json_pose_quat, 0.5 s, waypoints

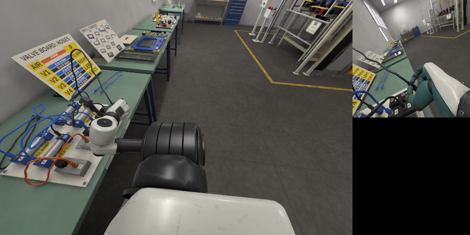R 343 -479 166, 70 -54 -47, -58 -81 7, 2, tips 19 34 106, 19 56 108, 7 45 62, -10 43 56, -22 42 51. Base. Head -85 49. Camera 16 -82 577, 3 -65 -76, -100 -9 4
{"arm": {"position": [0.343, -0.479, 0.166], "rotation": [0.184, 0.823, -0.246, 0.478], "gripper": 0.002, "thumb": [0.019, 0.034, 0.106], "index": [0.019, 0.056, 0.108], "middle": [0.007, 0.045, 0.062], "ring": [-0.010, 0.043, 0.056], "little": [-0.022, 0.042, 0.051]}, "base": [0.000, 0.000, 0.000], "head": [-1.482, 0.853]}

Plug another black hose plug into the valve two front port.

{"arm": {"rotation": [0.183, 0.823, -0.246, 0.478], "gripper": 0.000, "thumb": [0.019, 0.044, 0.102], "index": [0.020, 0.047, 0.102], "little": [-0.021, 0.042, 0.051]}}
